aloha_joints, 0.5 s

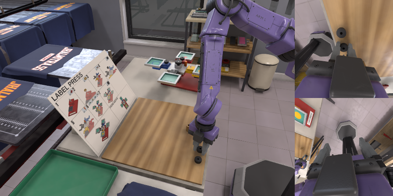R joints 128 20 89 101 89 115 -136, 358 12 389, 0 0 -100, 0 -100 0, 94. L joints 138 45 -78 117 84 -40 -20, 41 598 36, 0 0 -100, 87 49 0, 25. Torso joints 766. Base. Camera -416 963 693, 76 -27 -59, -35 -93 -4
[2.409, 0.788, -1.363, 2.047, 1.463, -0.705, -0.352, 0.26, 2.237, 0.342, 1.548, 1.768, 1.559, 2.013, -2.368, 1.00, 0.766, 0.000, 0.000, 0.000]

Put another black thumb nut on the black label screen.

[2.348, 0.409, -1.188, 2.180, 1.386, -0.747, 0.059, 0.00, 2.236, 0.343, 1.548, 1.770, 1.559, 2.012, -2.366, 1.00, 0.767, 0.000, 0.000, 0.000]
